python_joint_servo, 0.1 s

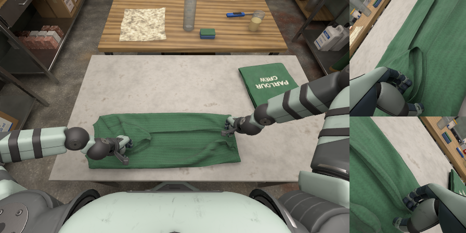R joints 109 34 15 117 14 32 -28, 406 -252 27, -21 0 -98, 98 0 -21, 32, tips 13 17 104, 18 62 105, 3 61 105, -10 62 102. L joints 73 66 64 132 36 44 -60, 310 209 32, -24 0 -97, -94 24 24, 40, tips 13 -13 104, 18 -66 105, 3 -65 105, -11 -66 102. Torso joints 827. Base. Head 0 62. Camera 118 1 721, 47 0 -88, 0 -100 0
right.servo_j([1.896, 0.590, 0.267, 2.043, 0.243, 0.551, -0.481])
right.gripper.move(0.032)
right.move_thumb(0.013, 0.017, 0.104)
right.move_index(0.018, 0.062, 0.105)
right.move_middle(0.003, 0.061, 0.105)
right.move_ring(-0.010, 0.062, 0.102)
left.servo_j([1.276, 1.153, 1.123, 2.309, 0.624, 0.771, -1.040])
left.gripper.move(0.040)
left.move_thumb(0.013, -0.013, 0.104)
left.move_index(0.018, -0.066, 0.105)
left.move_middle(0.003, -0.065, 0.105)
left.move_ring(-0.011, -0.066, 0.102)
torso.move(0.827)
base.move(0.000, 0.000, 0.000)
head.move(-0.002, 1.082)

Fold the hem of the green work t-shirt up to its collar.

right.servo_j([1.896, 0.600, 0.257, 2.075, 0.234, 0.582, -0.487])
left.servo_j([1.260, 1.168, 1.105, 2.348, 0.598, 0.808, -1.062])
head.move(-0.002, 1.080)
